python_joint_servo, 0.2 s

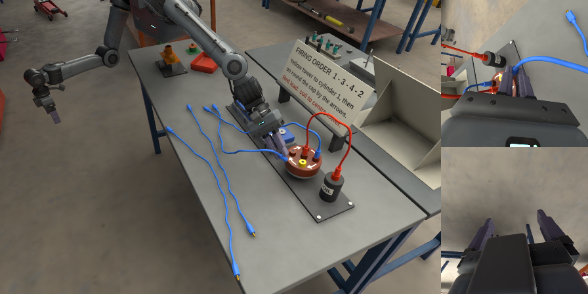R joints 26 -3 -6 73 2 -100 5, 577 -189 673, 0 0 -100, 0 -100 0, 94. L joints 126 32 107 97 18 -9 -18, 195 880 939, 2 72 -69, 51 -60 -62, 14. Torso joints 298. Base. Camera 745 1220 1553, -49 -54 -69, -74 67 0
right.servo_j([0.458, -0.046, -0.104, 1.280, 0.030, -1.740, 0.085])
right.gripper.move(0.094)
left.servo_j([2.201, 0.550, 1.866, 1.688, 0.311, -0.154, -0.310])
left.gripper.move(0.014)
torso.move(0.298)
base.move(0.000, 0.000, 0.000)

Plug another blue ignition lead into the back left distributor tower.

left.servo_j([2.299, 0.537, 1.871, 1.774, 0.227, -0.164, -0.052])
left.gripper.move(0.000)
